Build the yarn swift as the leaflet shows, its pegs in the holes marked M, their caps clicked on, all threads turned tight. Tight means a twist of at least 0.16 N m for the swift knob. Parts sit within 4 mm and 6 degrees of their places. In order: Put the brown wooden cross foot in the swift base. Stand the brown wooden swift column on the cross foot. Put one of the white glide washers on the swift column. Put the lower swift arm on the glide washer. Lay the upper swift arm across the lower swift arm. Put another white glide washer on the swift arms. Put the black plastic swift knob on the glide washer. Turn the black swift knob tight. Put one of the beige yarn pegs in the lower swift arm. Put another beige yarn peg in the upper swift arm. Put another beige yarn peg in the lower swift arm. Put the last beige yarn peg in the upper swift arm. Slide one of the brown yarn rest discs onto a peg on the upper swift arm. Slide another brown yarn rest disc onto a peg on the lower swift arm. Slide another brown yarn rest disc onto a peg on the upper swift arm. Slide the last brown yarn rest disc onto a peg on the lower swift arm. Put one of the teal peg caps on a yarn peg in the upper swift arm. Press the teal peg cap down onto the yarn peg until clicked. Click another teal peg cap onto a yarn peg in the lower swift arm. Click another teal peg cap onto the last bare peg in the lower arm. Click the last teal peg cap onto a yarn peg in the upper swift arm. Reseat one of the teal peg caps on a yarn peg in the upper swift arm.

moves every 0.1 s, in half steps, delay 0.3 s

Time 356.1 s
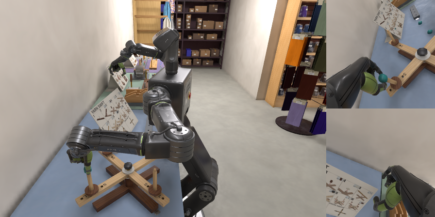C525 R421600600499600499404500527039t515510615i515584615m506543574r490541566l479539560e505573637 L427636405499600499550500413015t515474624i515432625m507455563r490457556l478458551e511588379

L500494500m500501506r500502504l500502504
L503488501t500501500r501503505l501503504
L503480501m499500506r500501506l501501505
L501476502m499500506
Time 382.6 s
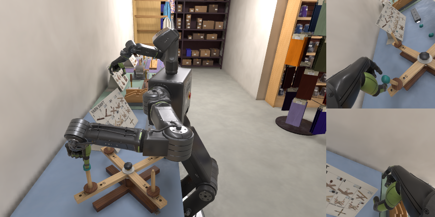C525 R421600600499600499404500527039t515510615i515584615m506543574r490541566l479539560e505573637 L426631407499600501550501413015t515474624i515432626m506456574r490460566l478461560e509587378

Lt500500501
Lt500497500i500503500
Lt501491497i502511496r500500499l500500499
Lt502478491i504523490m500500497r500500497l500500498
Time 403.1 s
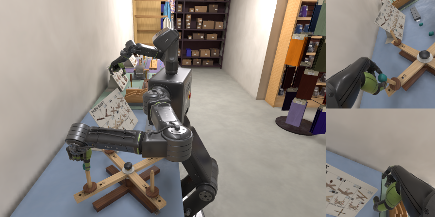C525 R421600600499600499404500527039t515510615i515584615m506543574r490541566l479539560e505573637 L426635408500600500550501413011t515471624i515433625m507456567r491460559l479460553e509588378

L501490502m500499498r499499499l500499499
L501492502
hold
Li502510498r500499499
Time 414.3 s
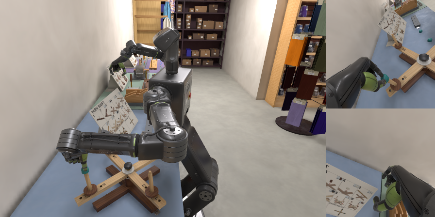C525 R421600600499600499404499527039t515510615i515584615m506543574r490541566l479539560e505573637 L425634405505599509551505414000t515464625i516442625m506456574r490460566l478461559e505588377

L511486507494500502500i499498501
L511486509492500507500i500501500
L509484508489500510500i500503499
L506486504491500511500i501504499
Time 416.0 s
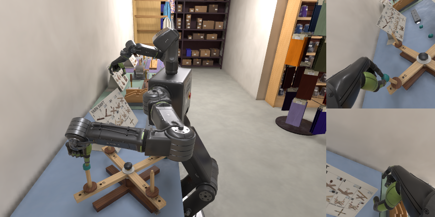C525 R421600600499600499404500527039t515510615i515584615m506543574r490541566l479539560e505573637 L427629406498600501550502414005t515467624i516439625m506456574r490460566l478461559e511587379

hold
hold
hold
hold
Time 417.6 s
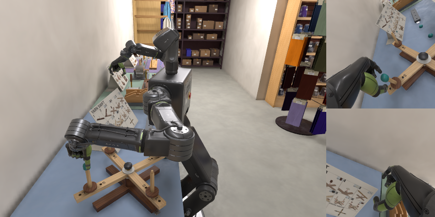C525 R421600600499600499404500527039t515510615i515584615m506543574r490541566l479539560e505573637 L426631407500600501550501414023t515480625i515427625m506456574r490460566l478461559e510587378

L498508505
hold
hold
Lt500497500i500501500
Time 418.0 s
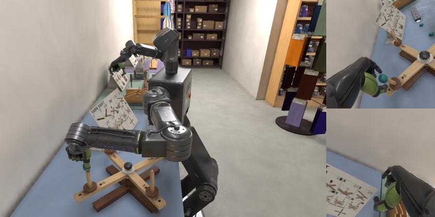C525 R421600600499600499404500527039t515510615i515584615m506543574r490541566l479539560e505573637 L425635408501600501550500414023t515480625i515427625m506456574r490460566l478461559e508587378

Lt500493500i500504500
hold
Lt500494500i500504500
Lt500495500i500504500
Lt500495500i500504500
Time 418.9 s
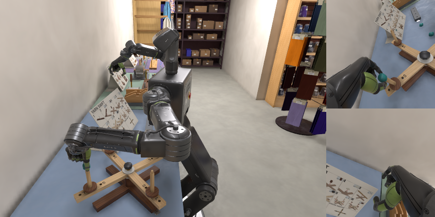C525 R421600600499600499404500527039t515510615i515584615m506543574r490541566l479539560e505573637 L425635408501600501550500414013t515472625i515431626m506456574r490460566l478461559e508587378

Lm500500497r500500497l501500497
Lt501488497i501511497m500500497r500500497
Lm500500497r500500497l500500498
Lm500500497r500500497l500500498
Lm500500497r500500497l500500498
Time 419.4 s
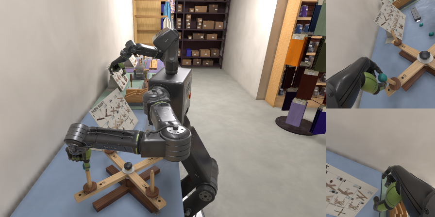C525 R421600600499600499404500527039t515510615i515584615m506543574r490541566l479539560e505573637 L425635408501600501550500414011t515470624i516433625m507456571r490460563l479461557e508587378

hold
L503496501m500500497r500499497l500499498
L502492499
L500490500
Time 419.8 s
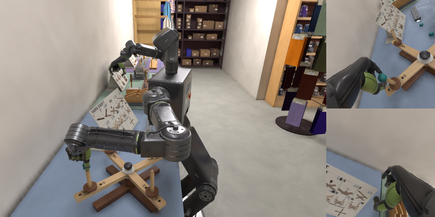C525 R421600600499600499404500527039t515510615i515584615m506543574r490541566l479539560e505573637 L425635408501600501550500414011t515470624i515433625m507456567r490460559l479460554e508587378

L501490502m500499498r499499499l500499499
L501492502
hold
Lr500499499l500499499
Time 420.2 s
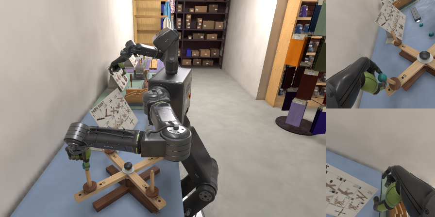C525 R421600600499600499404500527039t515510615i515584615m506543574r490541566l479539560e505573637 L425634408501600501550500414011t515470624i515433625m507456564r490459557l479459552e508587378

hold
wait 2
L503502501
L503506501
L501506502
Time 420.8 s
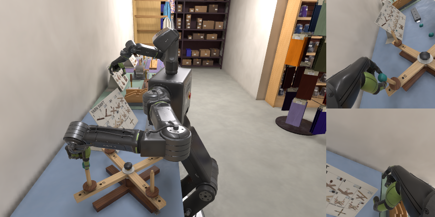C525 R421600600499600499404500527039t515510615i515584615m506543574r490541566l479539560e505573637 L425634408501600501550500414011t515470624i515433625m507455563r490458556l478458551e508587378

L501504502
Le502508499
hold
hold
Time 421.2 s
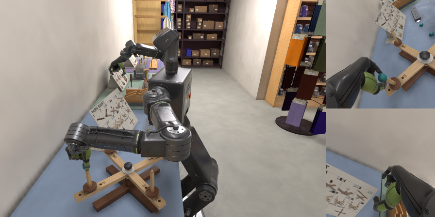C525 R421600600499600499404500527039t515510615i515584615m506543574r490541566l479539560e505573637 L425635408501600501550500414011t515470624i515433625m507455563r490458556l478458551e508587378

Lt501489497i502510498r500499500
Lt501495499i501505499
Lt500501500i499500500r500501500
Lt500503500i500498500r500501500
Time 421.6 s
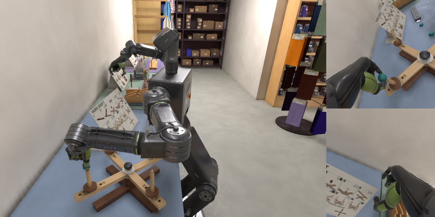C525 R421600600499600499404500527039t515510615i515584615m506543574r490541566l479539560e505573637 L425635408501600501550500414011t515470624i515433625m507455563r490458556l478458551e508588378

Lt500504500i500496500
Lt500504500i500496500
Lt500505500m500500502r500500501l500501501
Lt500504500i500499500m500501505r500502503
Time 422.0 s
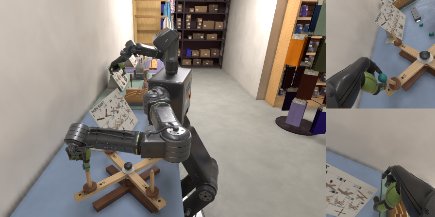C525 R421600600499600499404500527039t515510615i515584615m506543574r490541566l479539560e505573637 L425635408501600501550500414015t515473625i515431625m507455563r490458556l478458551e508588378

Lm500500506r500501506l500501504
Lm500500506r500501504l501502506
Lm500500506r500500503
Lr500500502l500500503
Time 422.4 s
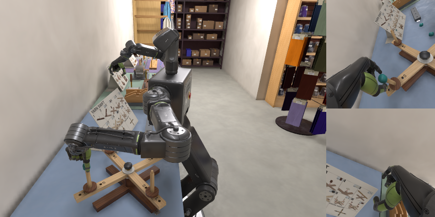C525 R421600600499600499404500527039t515510615i515584615m506543574r490541566l479539560e505573637 L425635408501600501550500414021t515478625i515428625m507456567r490460559l478459552e508588378

Lm500501503r500500502l500500502
Lt500501500i500499500r500500502
L502486499t500505500i500496500r500500502l501501502
L502470499r500500502
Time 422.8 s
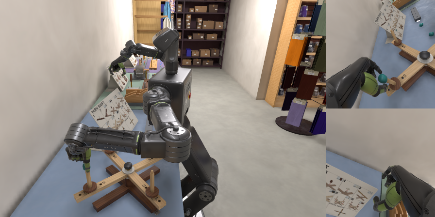C525 R421600600499600499404500527039t515510615i515584615m506543574r490541566l479539560e505573637 L425635408501600501550500414021t515478625i515428625m507456573r490460563l478460558e508588378

L501456502t500503500r500500502
L501450502t500501500
L501456502
L503464501
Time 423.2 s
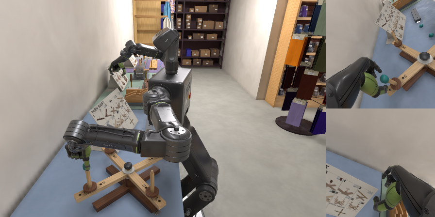C525 R421600600499600499404500527039t515510615i515584615m506543574r490541566l479539560e505573637 L425630408501600501550500414027t515482625i515424625m507457574r490460565l479461560e508588378

L503476501
hold
L500498500
hold
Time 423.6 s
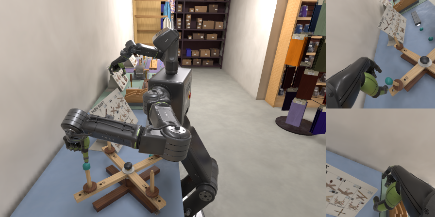C525 R421600600499600499404500527039t515510615i515584615m506543574r490541566l479539560e505573637 L426622408501600501550500414027t515483625i515424625m507457574r490460566l479461560e507587378

hold
B497500500
B491499500
B482497500
B472496501
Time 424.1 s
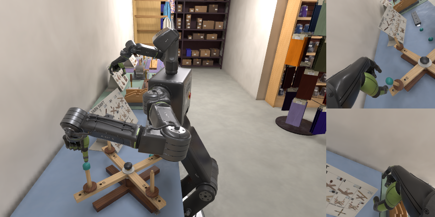C525 R421600600500600499404500527039t515510615i515584615m506543574r490541566l479539560e505573637 L425622408501600501550500414027t515483625i515424625m507457574r490460566l479461560e507587378

L511494501499500503500 B463495501
B456494501
B449494500
L501498502 B444493500
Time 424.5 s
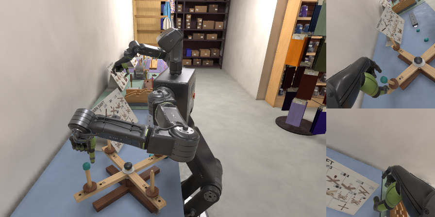C525 R431600598500600499404500526039t515510615i515584615m506543574r490541566l479539560e516573636 L437622406501600500550500414027t515483625i515424625m507457574r490460566l479461560e519587376

B440492501
B438492501
B436492501
B436491501
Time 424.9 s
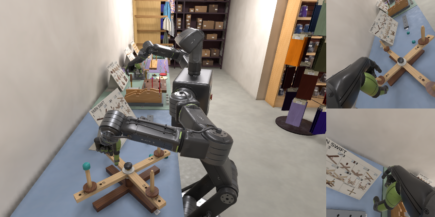C525 R455600595499600499403500526039t515510615i515584615m506543574r490541566l479539560e539573633 L461622403501600500551500414027t515483625i515424625m507457574r490460566l479461560e543587373

B437491501
B440492501
B444493501
B450494500
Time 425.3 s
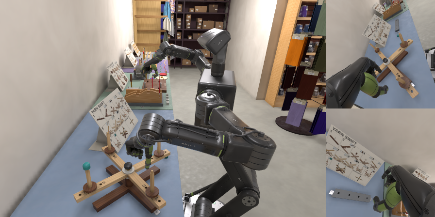C525 R483600591499600499403500526039t515510615i515584615m506543574r490541566l479539560e566573629 L489622399500600500551500414027t515483625i515424625m507457574r490460566l479461560e570587369

B457495500
B464495500
B472496501
B481497501
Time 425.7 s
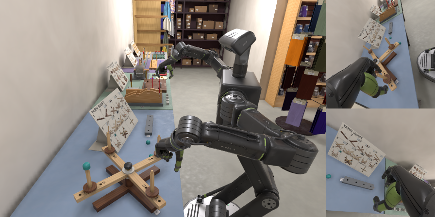C525 R505600588499600499403499526039t515510615i515584615m506543574r490541566l479539560e588573626 L512622396500600500551500414027t515483625i515424625m507457574r490460566l479461560e592587366

B490499500
hold
hold
hold
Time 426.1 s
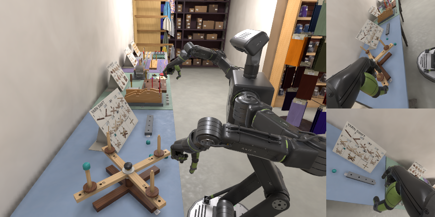C525 R514600586499600499403499526039t515510615i515584615m506543574r490541566l479539560e597573625 L521622395500600500551500414027t515483625i515424625m507457574r490460566l479461560e601587365

hold
hold
hold
hold
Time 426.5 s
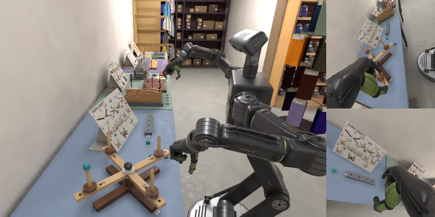C525 R513600586500600499403500526039t515510615i515584615m506543574r490541566l479539560e597573625 L519622395501600500551500414027t515483625i515424625m507457574r490460566l479461560e602587365

hold
L498500505
L487504524500496500500
L471508546500490500500
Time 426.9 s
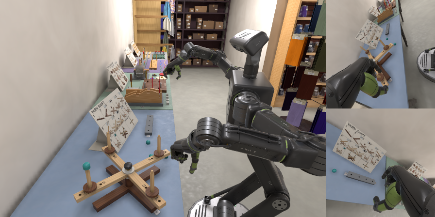C525 R513600586499600499403500526039t515510615i515584615m506543574r490541566l479539560e597573625 L520622395500600500551500414027t515483625i515424625m507457574r490460566l479461560e602587365

L456512570500486500500
L445516587500484500500
L440518595500482500500
L436520598499480503500
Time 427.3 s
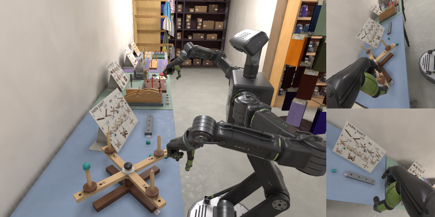C525 R513600586499600499403500526039t515510615i515584615m506543574r490541566l479539560e597573625 L514624403501600500556500417027t515483625i515424625m507457574r490460566l479461560e596586364

L438520597499480503500
L438518597501480502500
L438518597501480502500
L437518600501480502500
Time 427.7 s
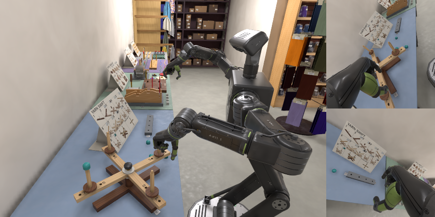C525 R513600586499600499403500526039t515510615i515584615m506543574r490541566l479539560e597573625 L500629424501600500567499426027t515483625i515424625m507457574r490460566l479461560e577585363

L439518599499480503500
L441518600499480503500
L446520601501478502500e391522563
L454522605501476502500e398518571
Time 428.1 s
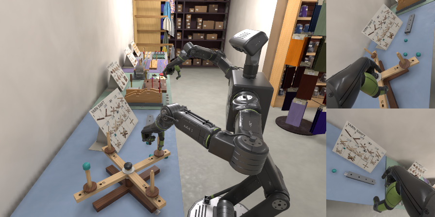C525 R513600586499600499403500526039t515510615i515584615m506543574r490541566l479539560e597573625 L487634445501600500577499436027t515483625i515424625m507457574r490460566l479461560e552590370

L462522606499476503500
L470524610499476503500
L477526612499474503500
L486526613499474503500
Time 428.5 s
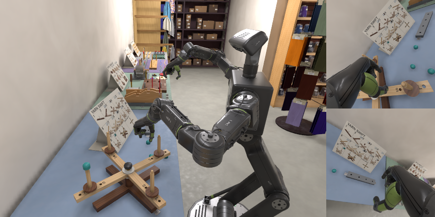C525 R513600587499600499403500526039t515510615i515584615m506543574r490541566l479539560e597572625 L476639467501600500586499449027t515483625i515424625m507457574r490460566l479461560e529595385

L494528612499472503500e436520615
L501528614501472502500e446516620
L509526611501472502500
L513526612501472502500
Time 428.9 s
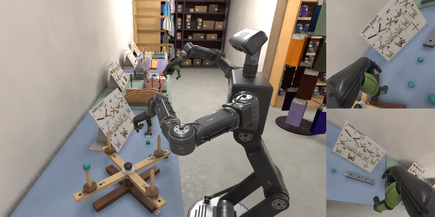C525 R513600587499600499403500526039t515510615i515584615m506543574r490541566l479539560e597573625 L472645492501600500594499467027t515483625i515424625m507457574r490460566l479461560e513601408

L513528612501472502500
L514534607501474502500
L512552591499478503500e508526616
L511572568500482500500e516532590
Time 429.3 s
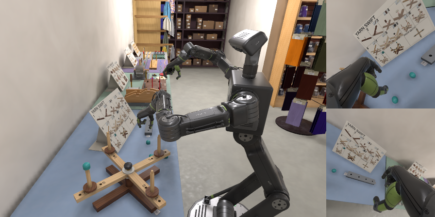C525 R513600587499600499403500526039t515510615i515584615m506543574r490541566l479539560e597573625 L474652517501600500599499487027t515483625i515424625m507457574r490460566l479461560e506606436

L504580537e518538553
L501578510e515538520
L501562497501500502500
L501546496
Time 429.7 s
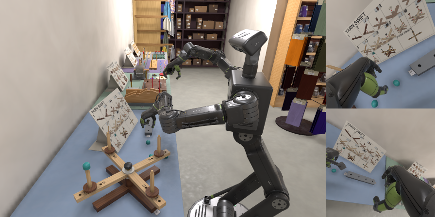C525 R513601587499600499403500526039t515510615i515584615m506543574r490541566l479539560e597573625 L476666533501600500600499500027t515483625i515424625m507457574r490460566l479461560e509613456

L501524497
hold
hold
hold
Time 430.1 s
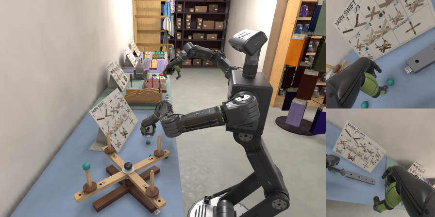C525 R513600587499600499403500526039t515510615i515584615m506543574r490541566l479539560e597573625 L476677533500600500600500500027t515483625i515424625m507457574r490460566l479461560e511618457

hold
hold
hold
L501496496
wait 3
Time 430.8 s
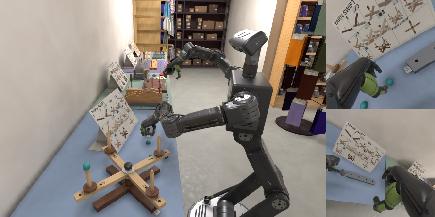C525 R513600587499600499403500526039t515510615i515584615m506543574r490541566l479539560e597573625 L476677533500600500600500500027t515483625i515424625m507457574r490460566l479461560e511618456

L501518496
L500538494
L502548495
L503546497
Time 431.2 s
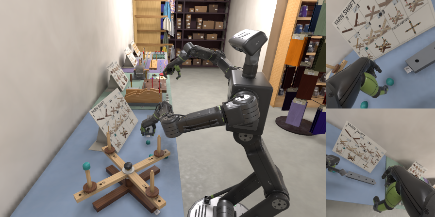C525 R513600587499600499403500526039t515510615i515584615m506543574r490541566l479539560e597573625 L476678532500600500600500500027t515483625i515424625m507457574r490460566l479461560e511618456

L501538497
L501526497
L501512497
hold
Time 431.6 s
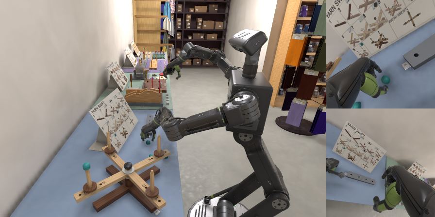C525 R513600587499600499403500526039t515510615i515584615m506543574r490541566l479539560e597573625 L476688532500600499600500500027t515483625i515424625m507457574r490460566l479461560e514623457

hold
L501498497502500499500t500494500i500505500
hold
Li500505500
Lt500495500i500505500
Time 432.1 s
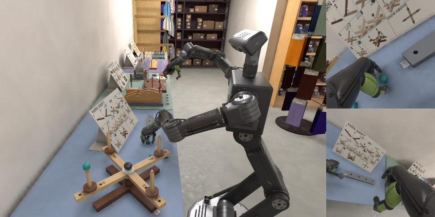C525 R513600587499600499403500526039t515510615i515584615m506543574r490541566l479539560e597573625 L476690532500600500600500500027t515483625i515424625m507457574r490460566l479461560e514624457

Lt500496500i500505500
Lt500496500i500505500
Lt500495500i500505500
Lt500495500i500503500
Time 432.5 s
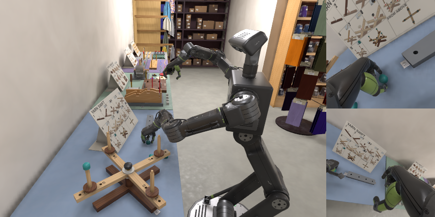C525 R513600587499600499403500526039t515510615i515584615m506543574r490541566l479539560e597573625 L476690532500600500600500500017t515476625i515431625m507457574r490460566l479461560e514624457

Lt500496499i500504499
Lt501492498i502508498m500500498r500500498l500500498
Lt501490497i502511497m500500497r500500497l501500497
Lm500500497
Lt501489497i501512497m500500497r500500497l501499497
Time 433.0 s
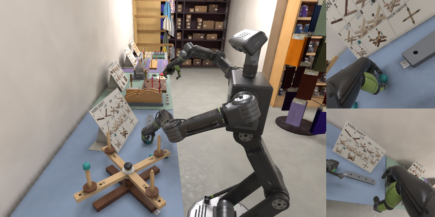C525 R513600587499600499403500526039t515510615i515584615m506543574r490541566l479539560e597573625 L476690532500600500600500500013t515473625i515433626m507457574r490460566l479461560e514624457

Lm500500497r500500497
Lm500500497l500500498
L501492497t501489497m500500497r500500497l500500498e495490504
L501470497m500500497l500500498
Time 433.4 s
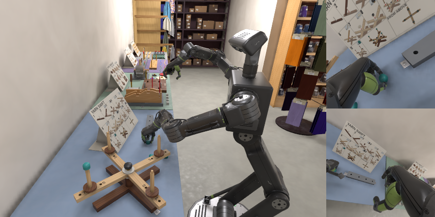C525 R513600587499600499403500526039t515510615i515584615m506543574r490541566l479539560e597573625 L476690532500600500600500500011t515472624i515434625m507457570r490460562l479461556e514624457

L498444494t501488497m500500497r500499497l500499498
L490420482i502512497m500500497l500499498
L478408465m500499498
L462414443m500499498r499499499l500499499e476452449
